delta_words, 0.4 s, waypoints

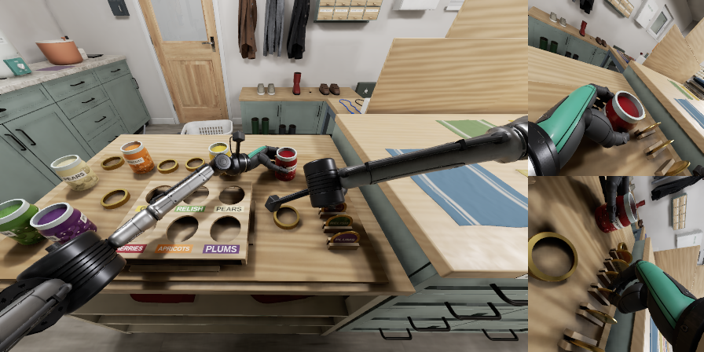R 177 365 301, 50 86 1, 0 -1 100, 0, tips 15 37 124, 24 52 126, 6 53 125, -10 40 62, -21 40 56. L 70 366 474, 93 36 -11, -12 0 -99, 65, tips 15 -9 124, 21 -88 125, 4 -89 125, -13 -87 122, -28 -86 109. Base. Head 0 30. Camera 433, 0 67 75, 100 0 0

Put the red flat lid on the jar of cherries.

R left 27 up 54 tipnear 1 cw 2 tipleft 1 open 1t501510497i498494498m500498499r500501496l500501497 L up 60 tipaway 0 close 15t503455488i499525497m500514498r500506500l500503500 B500500500
